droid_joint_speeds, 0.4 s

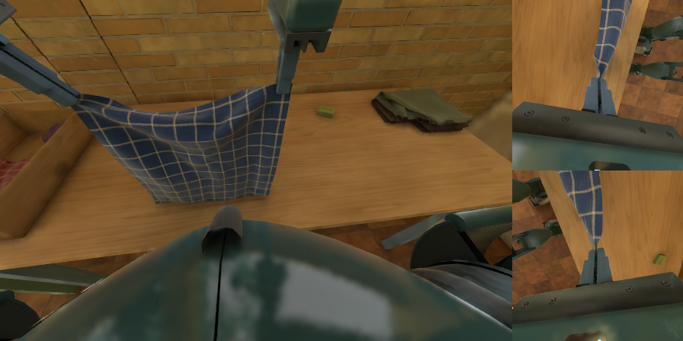R joints 132 32 -96 109 119 -93 -14, 377 -93 362, 17 0 -99, 98 0 17, 2. L joints 114 66 -77 113 119 -96 -37, 382 234 364, 16 -34 -93, -98 1 -18, 2. Torso joints 372. Base. Head -8 52. Camera 104 -10 493, 61 -9 -79, -14 -99 0

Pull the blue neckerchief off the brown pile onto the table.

[0.00, 0.00, 0.00, 0.00, 0.00, 0.00, 0.00, 1.00, 0.00, 0.00, 0.00, 0.00, 0.00, 0.00, 0.00, 0.95, 0.000, 0.000, 0.000, 0.000, 0.00, 0.00]
